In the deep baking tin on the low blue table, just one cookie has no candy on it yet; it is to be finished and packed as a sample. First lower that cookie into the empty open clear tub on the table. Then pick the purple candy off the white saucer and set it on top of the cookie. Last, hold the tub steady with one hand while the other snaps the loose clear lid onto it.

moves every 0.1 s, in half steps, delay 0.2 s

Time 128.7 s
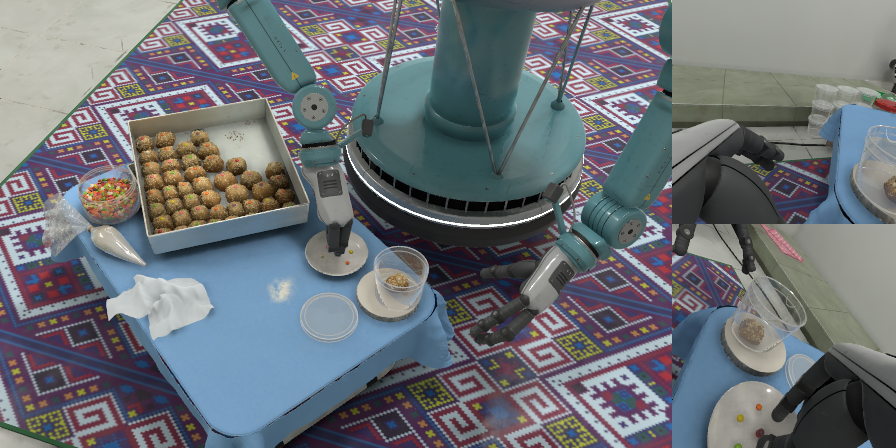C546 R505705437500600500519500402005t515531625i516559626m506544574e462605495 L560706408427565519524500597096t515512623i521394624m504394625e622613445

Rt501509498i501494498m500500499
Rt502518494i503485494m500500497
Rt500501500i500502500m500500501
Rt499495502m500500501
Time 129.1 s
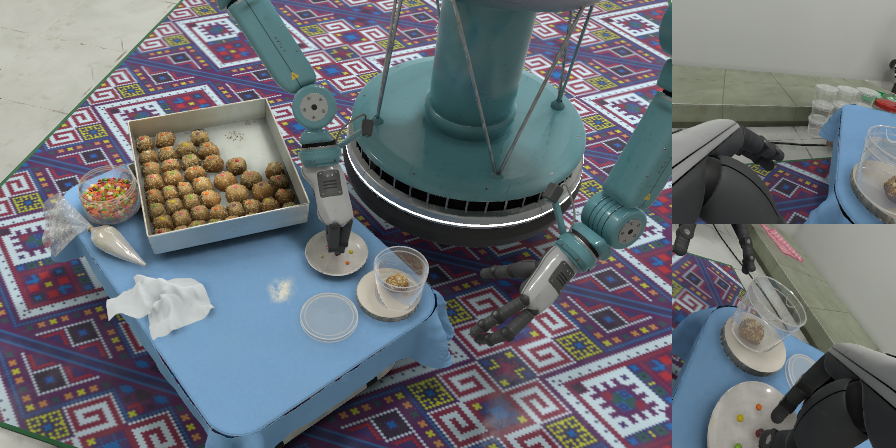C546 R505705437500600500519500402000t516539623i517552623m506544573e462605495 L560706408427565519525500597096t515512623i521394624m504394625e622613445

hold
hold
hold
hold
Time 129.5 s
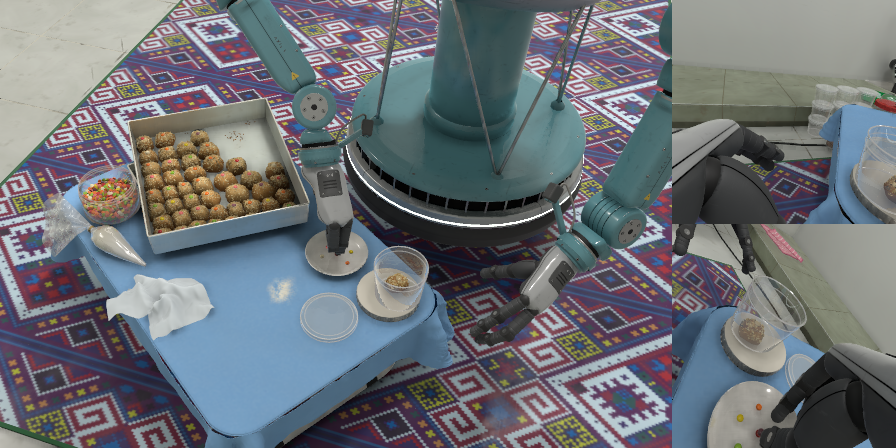C546 R505705437500600500519500402003t515534625i516559625m506544574e462605495 L560706408427565519525500597096t515512623i521394624m504394625e622613445

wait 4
R500508500497500500500
R501516502496500501500
R502518503e514508499
R501514502e509504496
hold
